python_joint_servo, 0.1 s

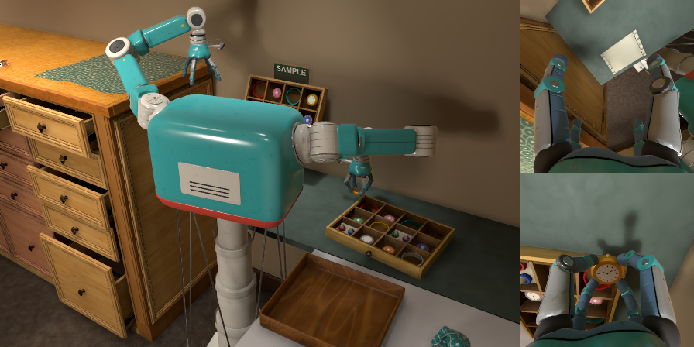R joints 58 67 -77 106 78 -70 108, 414 -328 79, -1 1 -100, 56 -83 -1, 41, tips 0 -26 123, 27 0 123, 0 28 123, -27 0 123. L joints 98 75 -59 106 -63 109 -31, 386 289 461, 0 0 -100, 0 -100 0, 126, tips 0 73 123, 73 0 123, 0 -73 123, -73 0 123. Torso joints 536. Base. Camera -1109 -564 1021, 80 33 -50, 37 -93 -2
right.servo_j([1.007, 1.178, -1.344, 1.853, 1.358, -1.215, 1.887])
right.gripper.move(0.041)
right.move_thumb(0.000, -0.026, 0.123)
right.move_index(0.027, 0.000, 0.123)
right.move_middle(0.000, 0.028, 0.123)
right.move_ring(-0.027, 0.000, 0.123)
left.servo_j([1.707, 1.314, -1.037, 1.850, -1.100, 1.910, -0.542])
left.gripper.move(0.126)
left.move_thumb(0.000, 0.073, 0.123)
left.move_index(0.073, 0.000, 0.123)
left.move_middle(0.000, -0.073, 0.123)
left.move_ring(-0.073, 0.000, 0.123)
torso.move(0.536)
base.move(0.000, 0.000, 0.000)

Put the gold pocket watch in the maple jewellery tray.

right.servo_j([0.953, 1.266, -1.330, 1.935, 1.341, -1.189, 2.047])
right.gripper.move(0.026)
right.move_thumb(0.000, -0.018, 0.120)
right.move_index(0.014, 0.000, 0.118)
right.move_middle(0.000, 0.014, 0.118)
right.move_ring(-0.014, 0.000, 0.119)
left.servo_j([1.707, 1.314, -1.037, 1.850, -1.100, 1.910, -0.541])
